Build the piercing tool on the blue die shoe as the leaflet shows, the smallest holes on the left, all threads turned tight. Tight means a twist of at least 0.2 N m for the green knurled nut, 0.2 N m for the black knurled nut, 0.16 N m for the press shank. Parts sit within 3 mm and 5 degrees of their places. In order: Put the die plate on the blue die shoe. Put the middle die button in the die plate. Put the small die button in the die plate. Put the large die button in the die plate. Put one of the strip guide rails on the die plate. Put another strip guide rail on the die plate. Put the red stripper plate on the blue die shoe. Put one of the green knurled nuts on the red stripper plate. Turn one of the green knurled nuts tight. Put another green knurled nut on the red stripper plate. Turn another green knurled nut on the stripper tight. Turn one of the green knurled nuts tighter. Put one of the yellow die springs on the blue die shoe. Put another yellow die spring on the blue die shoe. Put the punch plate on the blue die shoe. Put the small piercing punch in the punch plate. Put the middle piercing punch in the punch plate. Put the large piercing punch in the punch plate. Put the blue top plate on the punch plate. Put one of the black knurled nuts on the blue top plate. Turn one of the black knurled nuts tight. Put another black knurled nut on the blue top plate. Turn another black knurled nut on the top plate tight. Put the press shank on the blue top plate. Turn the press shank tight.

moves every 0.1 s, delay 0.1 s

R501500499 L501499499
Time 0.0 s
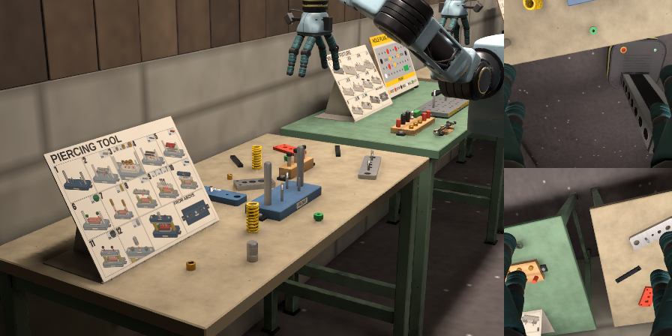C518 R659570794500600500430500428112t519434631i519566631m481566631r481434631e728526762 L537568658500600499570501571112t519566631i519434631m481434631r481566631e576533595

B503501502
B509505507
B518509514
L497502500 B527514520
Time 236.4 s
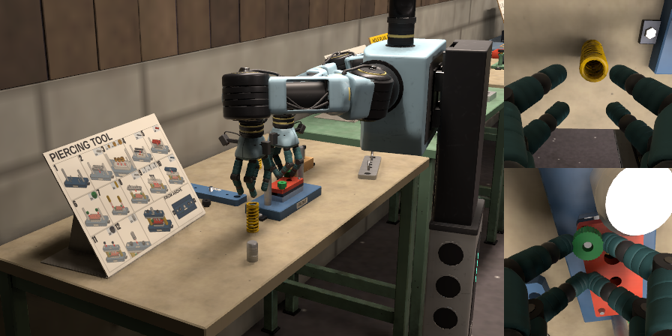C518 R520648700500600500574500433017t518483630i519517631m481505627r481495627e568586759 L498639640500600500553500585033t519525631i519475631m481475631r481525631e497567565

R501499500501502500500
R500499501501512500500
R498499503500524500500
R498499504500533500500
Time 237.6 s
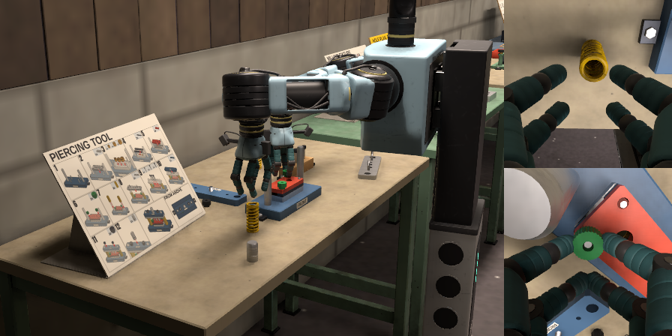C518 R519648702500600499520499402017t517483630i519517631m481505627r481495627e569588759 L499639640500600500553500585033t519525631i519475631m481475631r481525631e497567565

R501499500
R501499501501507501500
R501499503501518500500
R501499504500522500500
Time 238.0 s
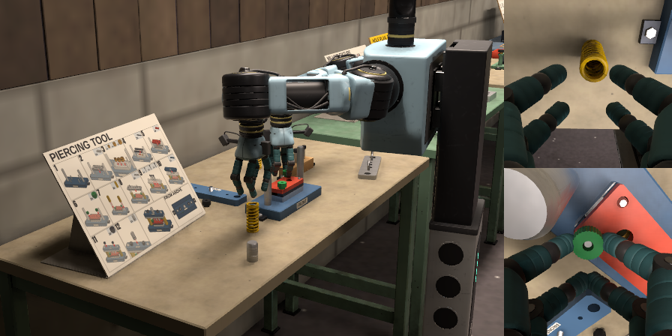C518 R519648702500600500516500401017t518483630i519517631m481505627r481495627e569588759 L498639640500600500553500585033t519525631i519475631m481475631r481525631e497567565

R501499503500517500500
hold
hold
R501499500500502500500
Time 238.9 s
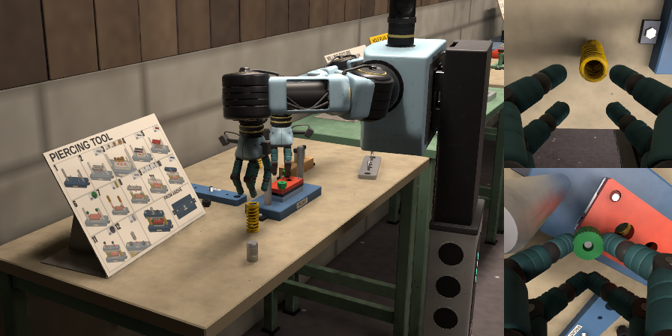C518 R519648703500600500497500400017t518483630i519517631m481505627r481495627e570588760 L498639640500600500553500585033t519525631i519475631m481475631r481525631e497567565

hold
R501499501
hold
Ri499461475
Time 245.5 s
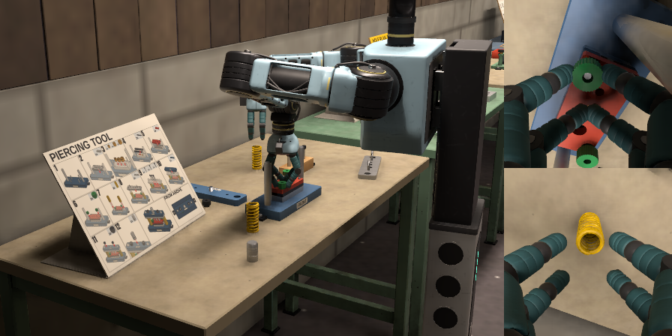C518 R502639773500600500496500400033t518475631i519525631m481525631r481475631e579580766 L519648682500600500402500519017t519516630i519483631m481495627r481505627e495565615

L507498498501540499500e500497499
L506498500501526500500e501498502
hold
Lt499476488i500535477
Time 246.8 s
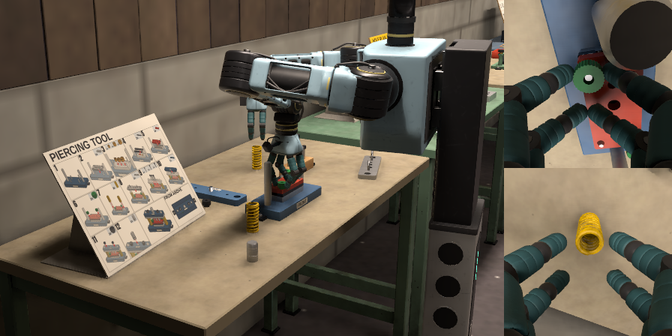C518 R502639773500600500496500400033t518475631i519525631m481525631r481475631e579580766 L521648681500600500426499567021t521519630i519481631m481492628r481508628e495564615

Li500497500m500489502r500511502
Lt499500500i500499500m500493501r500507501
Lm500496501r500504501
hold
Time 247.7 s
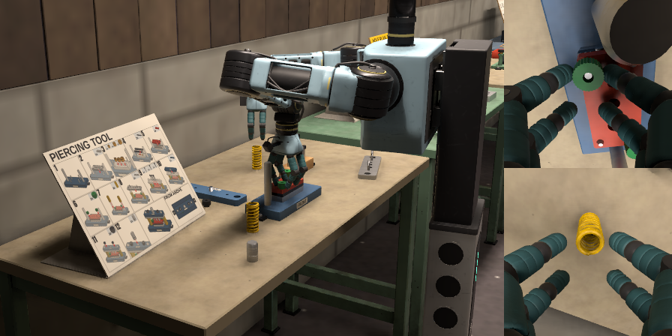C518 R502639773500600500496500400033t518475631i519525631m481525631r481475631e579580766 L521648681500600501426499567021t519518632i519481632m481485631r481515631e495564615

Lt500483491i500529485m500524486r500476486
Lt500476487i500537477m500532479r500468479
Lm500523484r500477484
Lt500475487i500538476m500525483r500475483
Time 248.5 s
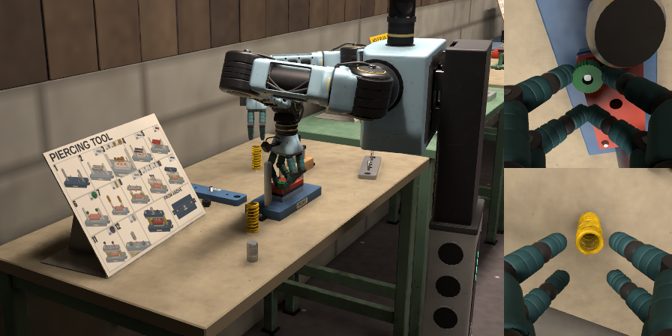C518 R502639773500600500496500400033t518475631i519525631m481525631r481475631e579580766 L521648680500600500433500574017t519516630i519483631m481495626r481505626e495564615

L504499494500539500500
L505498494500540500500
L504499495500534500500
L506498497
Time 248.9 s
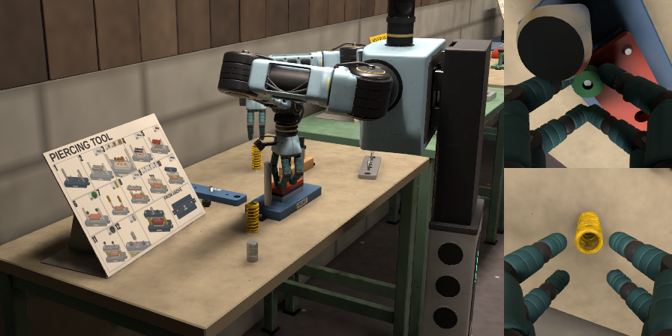C518 R502639773500600500496500400033t518475631i519525631m481525631r481475631e579580766 L521648679500600500463500593014t520515629i519484630m481495626r481505626e494564614

hold
hold
hold
Li500531479
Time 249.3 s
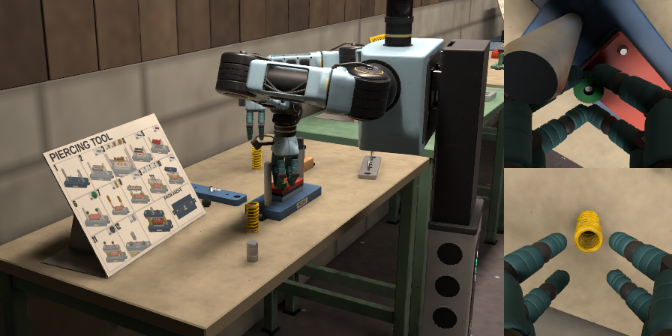C518 R501639773501600500496500400033t518475631i519525631m481525631r481475631e579580766 L520648678500600500481500598006t520511628i519489629m481495626r481505626e494564613

Lt499486493i500524486m500519488r500481488
L510498501500501499500t499495498i500509496m500507497r500493497
L510498502500498499500t500501500i500499500m500499500r500501500
L509498504500485499500t500503500i500497500m500497500r500503500
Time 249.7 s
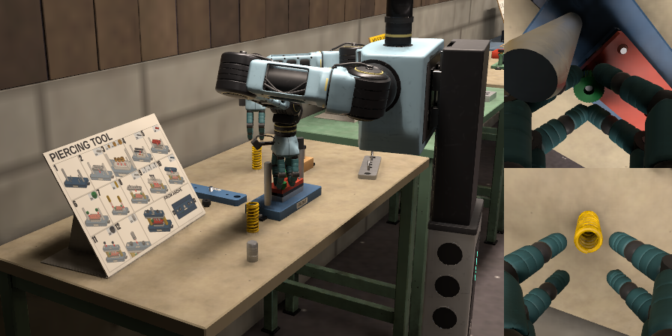C518 R502639773500600500496500400033t518475631i519525631m481525631r481475631e579580766 L520648678499600500481500598007t521511628i519488629m481495627r481505627e494564613

L507499506500470500500t499504500i500497500m500496500r500504500
L504499507500458500500t499507501i500495500m500490502r500510502
L500500506500455500500t498507501i500495500m500488503r500512503e502499506
L497500503500465500500t498507501i500496500m500489503r500511503e501500503
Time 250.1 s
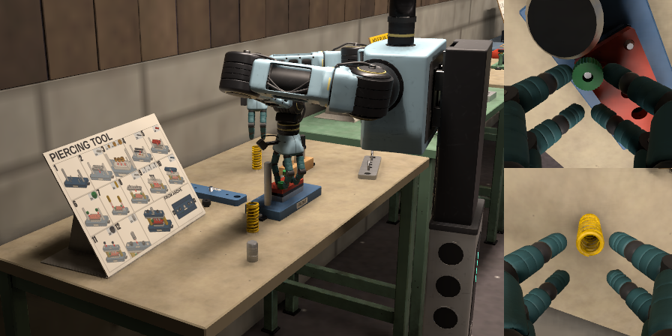C518 R503639774500600500496500400033t518475631i519525631m481525631r481475631e579580766 L523648680500600500452500587024t520520630i519480630m481487628r481513628e494565614

Lt499502501i500498501m500493502r500507502
L499500499
Lm500498501r500502501
Lm500498501r500502501
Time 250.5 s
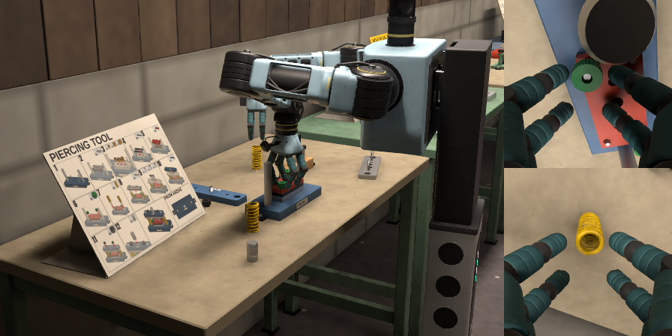C518 R502639773500600500496500400033t518475631i519525631m481525631r481475631e579580766 L521648681500600500432500574030t519523631i519477631m481479630r481521630e495565615

hold
Lt500489500i500512500m500511500r500489500
Lt500488500
Lt500497500i500505499m500505499r500495499
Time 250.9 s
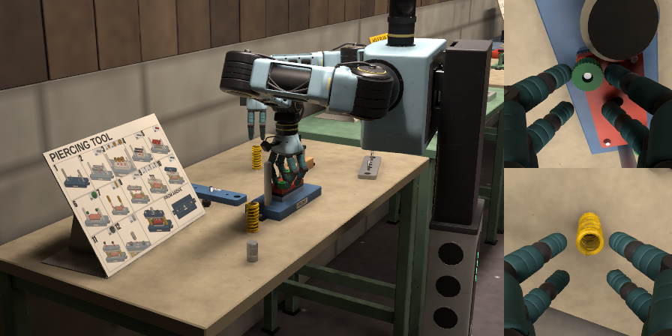C518 R502639773500600500496500400033t518475631i519525631m481525631r481475631e579580766 L522648681500600500432500573021t519518631i519481632m481482631r481518631e495565615

Lt500490495i500519491m500515493r500485493
Lt500481489i500533481m500526484r500474484
Lt500476487i500537477m500529480r500471480
Lt500474487i500539476m500525483r500475483
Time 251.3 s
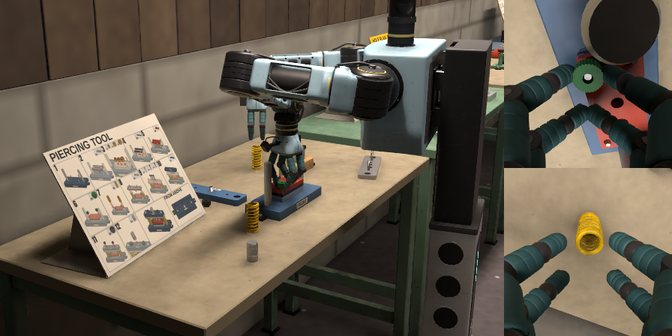C518 R502639773500600500496500400033t518475631i519525631m481525631r481475631e579580766 L522648681500600500432500573018t519517630i519483631m481494627r481506627e495565615

Li500539475m500525483r500475483
L502499499501506500500t499479491i500533482m500519489r500481489
L503499497501518500500
L504499496500529500500t499477489i500536479m500522486r500478486
L504499495500536500500t500474487i500539475m500526482r500475482
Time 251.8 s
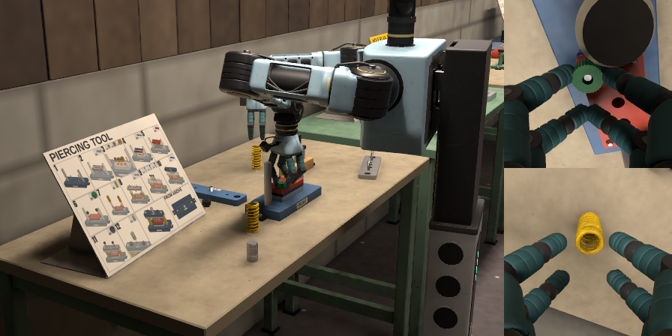C518 R502639773500600500496500400033t518475631i519525631m481525631r481475631e579580766 L521648680500600500434500575018t519517630i519483631m481495627r481505627e494565615

L503499494500539500500
L502499493500539500500
L501499493500533500500
L501499496500522500500
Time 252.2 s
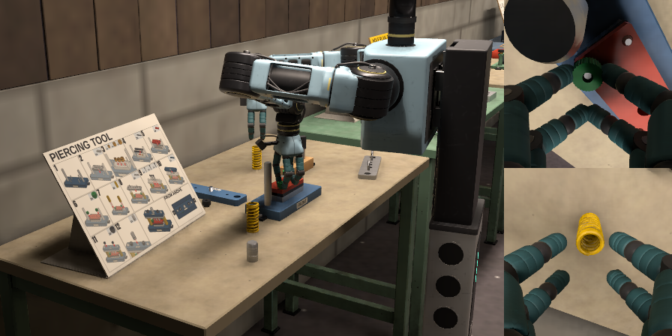C518 R503639773500600500496500400033t518475631i519525631m481525631r481475631e579580766 L523648679500600500467500594017t520516630i519483631m481495627r481505627e494565614

hold
hold
L504499499
hold
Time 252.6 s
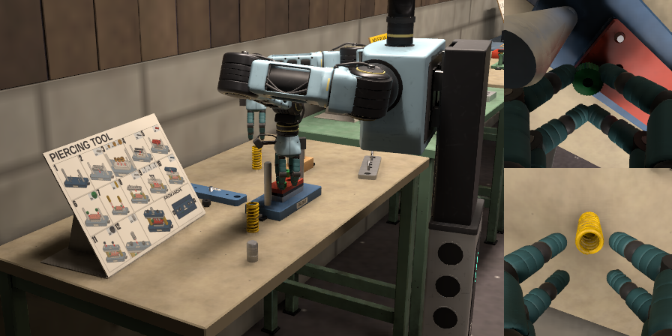C518 R502639773500600500496500400033t518475631i519525631m481525631r481475631e579580766 L522648678500600500490500600016t520515630i519484631m481495627r481505627e494565613

L504499499501502500500
L504499497501511500500
L503499496501522500500e500496498
L503499494500531500500
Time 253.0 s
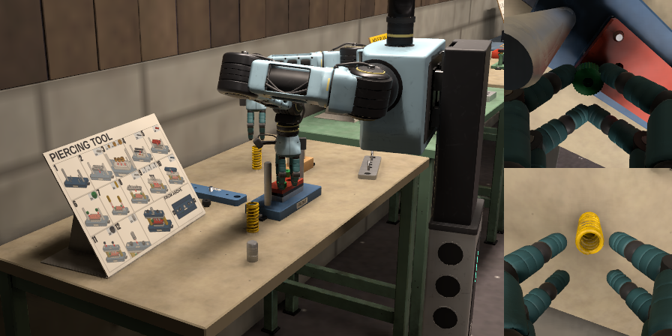C518 R502639773500600500496500400033t518475631i519525631m481525631r481475631e579580766 L522648678500600500496500600016t520516630i519484631m481495627r481505627e494565613

L504499494500533499500
L506498495500525499500t498477488i501536476
Li501536476
hold
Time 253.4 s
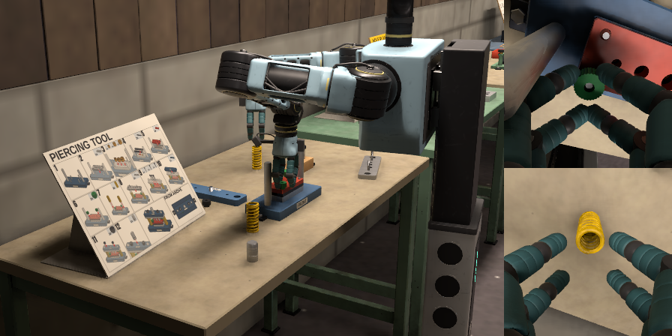C518 R502639774500600500496500400033t518475631i519525631m481525631r481475631e579580766 L521648677500600500527500596010t520513629i519487630m481495627r481505627e494564612

hold
Li500533478
hold
Lt499489495i500518491m500514492r500486492
Lt499500500i500501500m500499500r500499500
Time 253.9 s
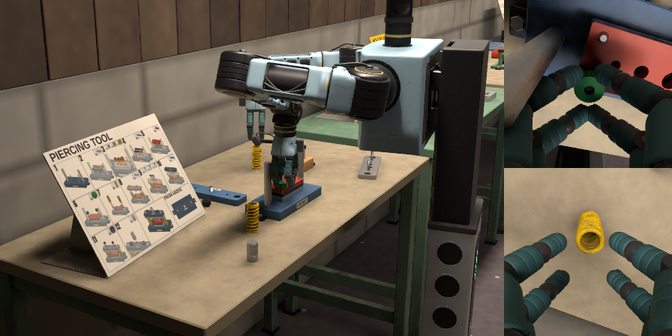C518 R502639774500600500496500400033t518475631i519525631m481525631r481475631e579580766 L520648677500600500530500595007t520512629i519489629m481495627r481505627e494564611

L510498499500490499500t500502500i500498500m500498500r500502500
L510499501500471499500t500503500i500497499m500497500r500504500
L508499504500453500500t499506500i500495499m500492501r500509501
L503500507500442500500t499506501i500496500m500489503r500511503
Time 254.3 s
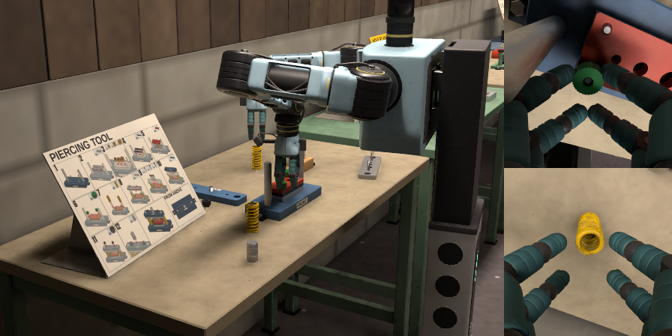C518 R503639773500600500496500400033t518475631i519525631m481525631r481475631e579580766 L522648677500600500515500599021t520518630i519481631m481492627r481508627e494564612

L498500509500438500500t499506501i500496500m500489503r500511503
L495500509500437500500t499503501i500497501m500492503r500508503
L496500506500447500500t499500501m500495502
L498500503500466500500m500497501r500503501
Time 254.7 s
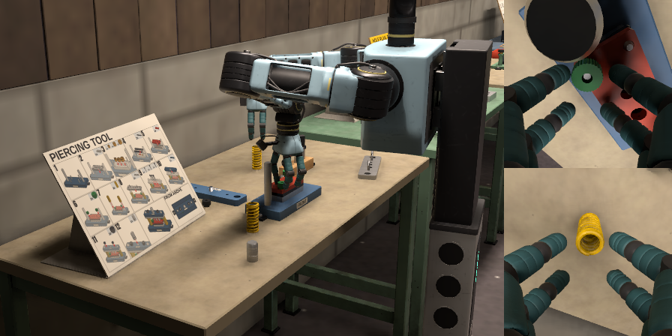C518 R502639773500600500496500400033t518475631i519525631m481525631r481475631e579580765 L522648680500600500449500586030t519524631i519478631m481480631r481520631e494565614

L500500500500483500500t500499500m500498500r500502500
hold
L501499499m500499500
hold
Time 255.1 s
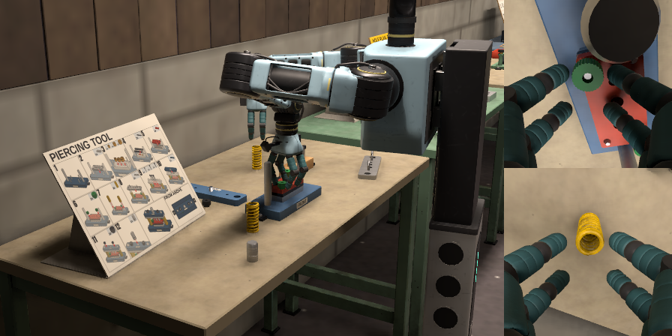C518 R503639773500600500496500400033t518475631i519525631m481525631r481475631e579580766 L522648681500600500432500573030t519523631i519477631m481478631r481522631e495565615

hold
Lt500494500i500506500m500506500r500494500
Lt500495499i500504499m500504499r500496499
Lt500489496i500517494m500517494r500484494
Lt500500501i500500501m500505500r500496500
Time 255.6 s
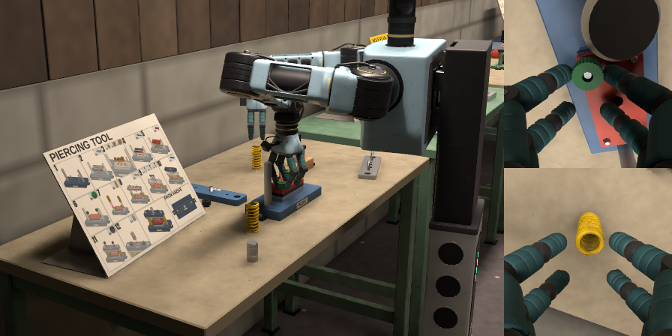C518 R502639773500600500496500400033t518475631i519525631m481525631r481475631e579580766 L522648681500600500432500573023t519519631i519480631m481481631r481519631e495565615

Lt500502501i500499501
Lm500499503r500501503
Lm500502502r500498502
L500500499t500496499i500506498m500503499r500497499
Lt500485494i500522491m500518490r500482491
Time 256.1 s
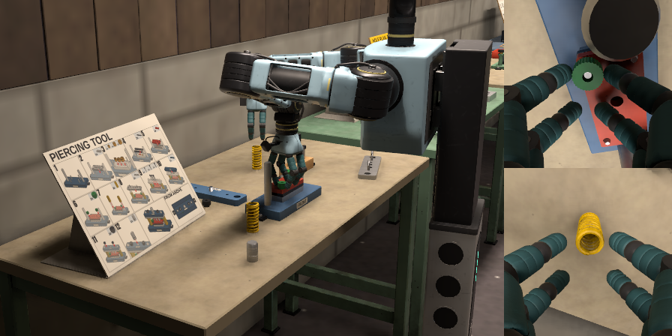C518 R502639773500600500496500400033t518475631i519525631m481525631r481475631e579580766 L522648681500600500432500573024t519520631i519480631m481487631r481513631e495565615

Lt500476489i500535481m500530480r500470481
Lt500474486i500539476m500531477r500469478
Lt500475487m500528480r500472480
L501499499500502501500
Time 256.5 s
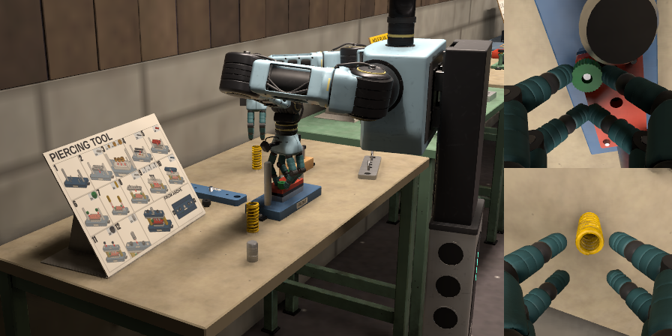C518 R502639773500600500496500400033t518475631i519525631m481525631r481475631e579580766 L521648681500600500432500573018t519516630i519482631m481496627r481505627e495565615

L503499498500512501500t500476488
L504499496500523500500i500539476
L504499495501532500500e500498499
L503499493501536500500t499479491i500534481m500523485r500477485
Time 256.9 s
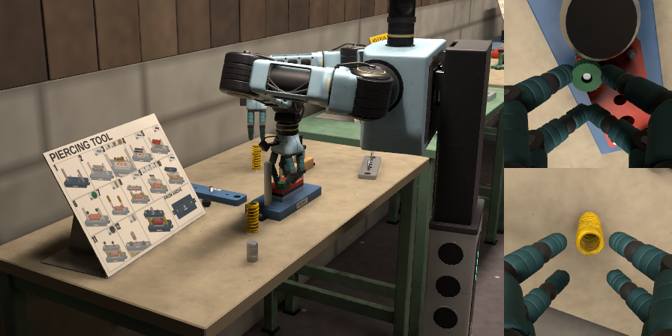C518 R502639773500600500496500400033t518475631i519525631m481525631r481475631e579580766 L522648680500600500443500582017t519516630i519482631m481496627r481505628e495565615

L502499493501537500500t499478490i500536479m500524484r500476484
L502499493500536500500t499476488i500538476m500527480r500473480
L502499495500526500500
hold
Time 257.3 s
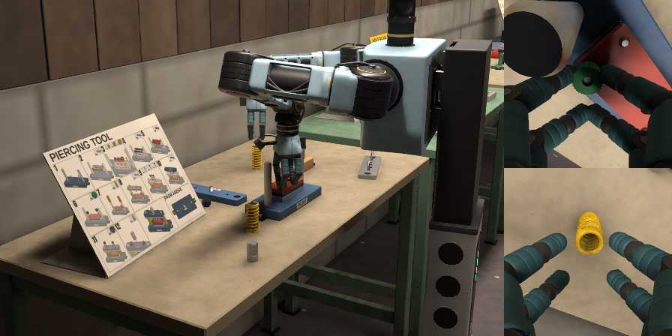C518 R502639773500600500496500400033t518475631i519525631m481525631r481475631e579580766 L522648678500600500479500598016t519516630i519484630m481496627r481505627e494564613

L504499499500506500500
L504499499
hold
hold
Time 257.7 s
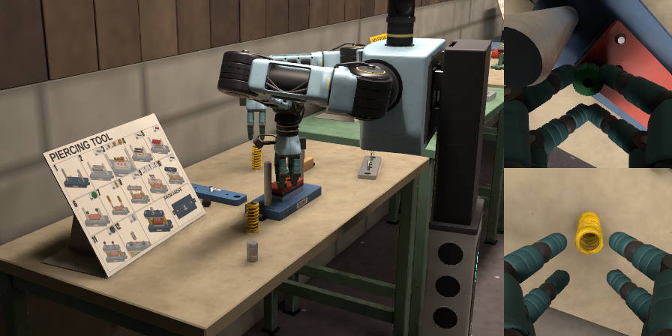C518 R502639773500600500496500400033t518475631i519525631m481525631r481475631e579580766 L522648678500600500487500599016t519516630i519484630m481496627r481505627e494564613

L504499498500511500500
L504499496500522500500
L504499495500530500500
L504499494500532499500
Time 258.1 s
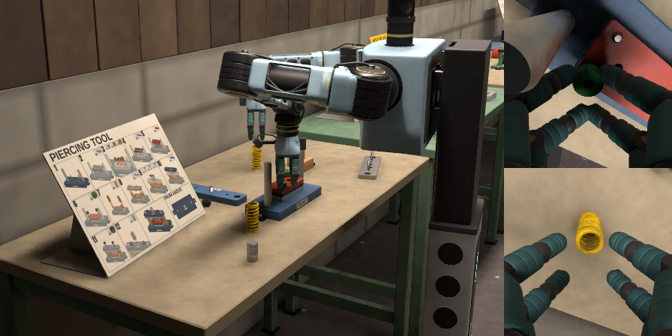C518 R502639773500600500496500400033t518475631i519525631m481525631r481475631e579580766 L521648678499600500501500600014t519515629i519485630m481496627r481505627e494564613

L506499495500524499500
Lt499478489i501534478
hold
hold
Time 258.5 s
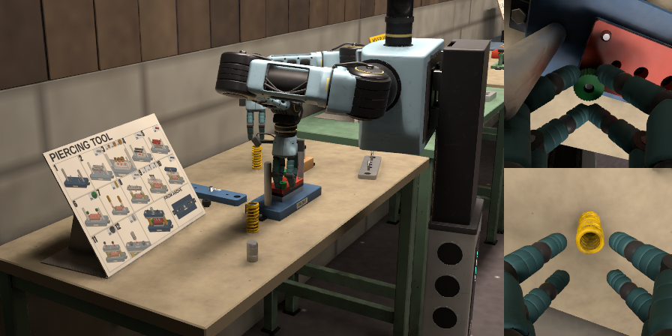C518 R502639773500600500496500400033t518475631i519525631m481525631r481475631e579580766 L520648677500600500525500597010t520513629i519487629m481496627r481505627e494564611

hold
hold
Lt499489496i500517492m500515492r500485492
L510498498500497499500t500501500i500499500m500499500r500499500
L510498500500481499500t500502500i500498500m500498500r500502500
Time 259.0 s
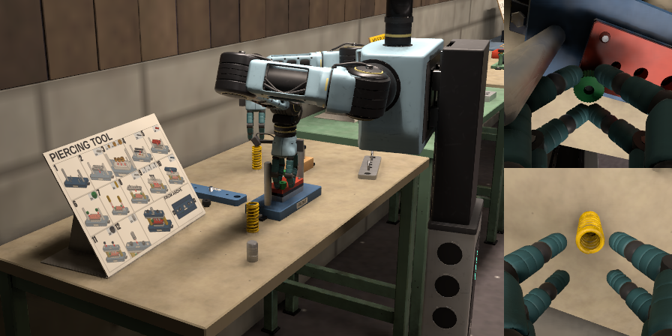C518 R502639773500600500496500400033t518475631i519525631m481525631r481475631e579580766 L520648677500600500526500597009t520513629i519487629m481495628r481506628e494564611

L509499503500463500500t500503500i500497500m500496500r500504500
L506499506500449500500t499505500i500496500m500490501r500510501e502499507
L502500507500442500500t499506500i500496500m500488502r500512502
L497500508500440500500t498507501i500495500m500489502r500511502
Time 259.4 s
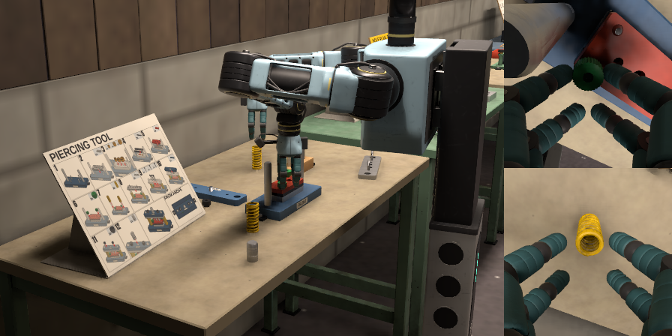C518 R503639773500600500496500400033t518475631i519525631m481525631r481475631e579580766 L523648678500600500496500600022t520519630i519481630m481490628r481510628e494564613

L495500507500442500500t499504501i500497501m500492502r500507502
L496500505500458500500t499500501i500499501r500504501
L499499502500476500500r500503501
Lt500498500
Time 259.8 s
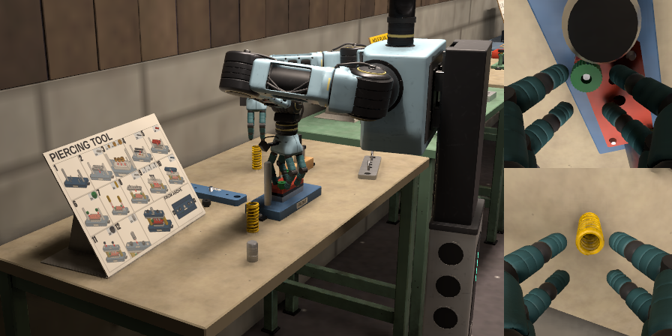C518 R502639773500600500496500400033t518475631i519525631m481525631r481475631e579580766 L521648681500600500436500576031t518524631i519477631m481479631r481521631e495564615

hold
Lm500499500
hold
Lt500489500i500512500m500511500r500489500
hold
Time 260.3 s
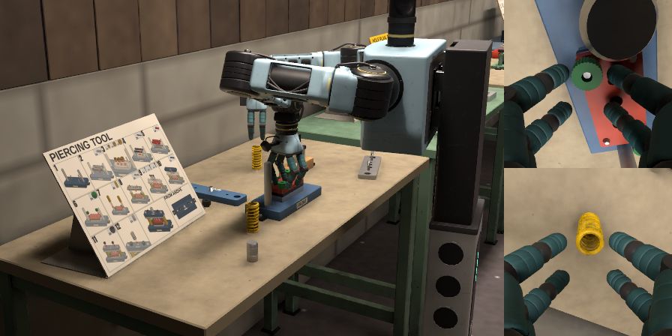C518 R502639773500600500496500400033t518475631i519525631m481525631r481475631e579580766 L522648681500600500432500573029t518523631i519477631m481478631r481522631e495565615

Lt500498499i500505498m500504499r500495498
Lt500491495i500519491m500514493r500485493
Lt500481490i500532481m500525484r500474484
L500500499t500477488i500537477m500529481r500471481
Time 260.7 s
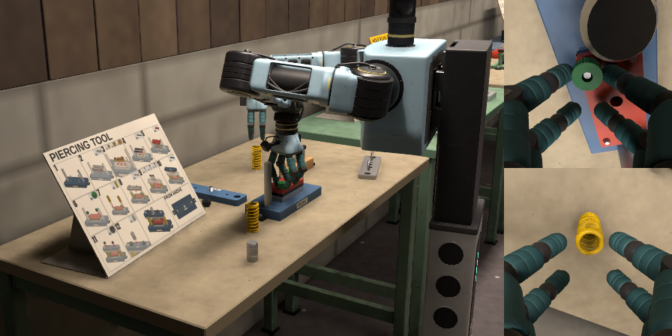C518 R502639773500600500496500400033t518475631i519525631m481525631r481475631e579580766 L522648681500600500432500573020t518518631i519481631m481488629r481512629e495565615

Lm500522485r500478485
Lt500475488i500539476m500524485r500476484
L502499499500506500500m500524484
L503499497500517500500
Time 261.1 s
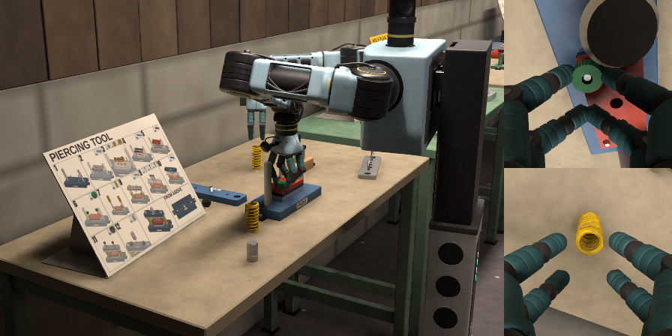C518 R502639773500600500496500400033t518475631i519525631m481525631r481475631e579580766 L521648681500600500432500573017t519516630i519483631m481495626r481505626e495565615

L504499496500528500500
L504499494501534500500
L503499493501536500500
L502499493501537500500
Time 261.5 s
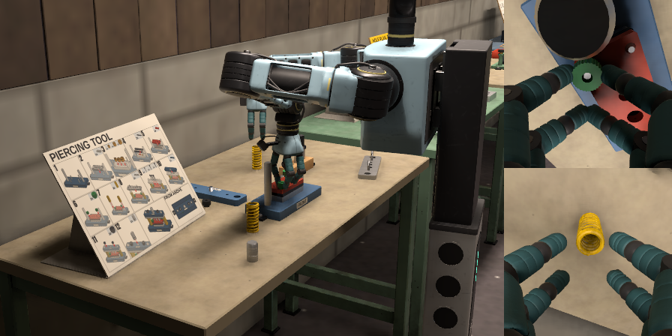C518 R503639774500600500496500400033t518475631i519525631m481525631r481475631e579580766 L522648680501600500455500589017t519516630i519483631m481495626r481505626e494565614

L501499494500531500500
L502499496500521500500
hold
hold
